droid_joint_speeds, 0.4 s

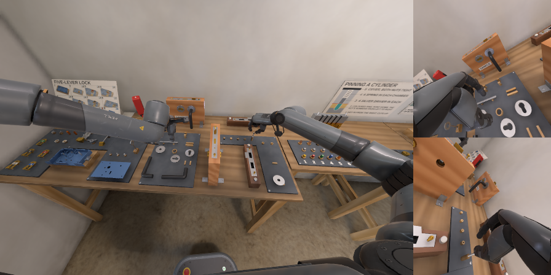R joints 40 69 -47 92 88 -36 -29, 672 -308 106, 25 -1 -97, 67 72 17, 7, tips 17 29 123, 25 61 124, 6 44 74, -13 40 66. L joints 110 59 -124 116 53 -48 106, 608 119 164, 0 0 -100, -99 -12 0, 25, tips 17 -18 123, 26 -75 125, 6 -44 74, -13 -40 67. Torso joints 705. Base. Camera 131 -6 613, 70 -5 -71, -7 -100 0

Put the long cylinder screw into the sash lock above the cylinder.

[0.01, -0.10, -0.01, -0.21, 0.00, 0.04, -0.06, 0.93, -0.001, -0.003, 0.000, 0.000, 0.009, 0.001, 0.000, 0.000, 0.007, 0.000, 0.000, 0.006, 0.00, 0.00, 0.00, 0.00, 0.00, 0.00, 0.00, 0.73, 0.000, 0.000, 0.000, 0.000, 0.000, 0.000, 0.000, 0.000, 0.000, 0.000, 0.000, 0.000, 0.000, 0.000, 0.000, 0.000]
